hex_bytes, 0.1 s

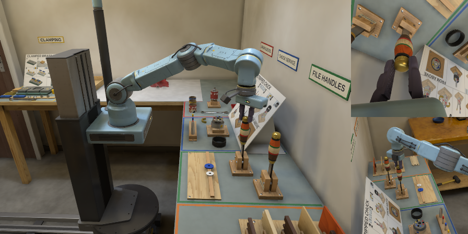R 240 361 803, -1 100 -1, -67 0 74, 24. Base. Camera 592, -1 41 91, 100 2 0

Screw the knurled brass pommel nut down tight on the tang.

7E18008008017FEA37C61800800800
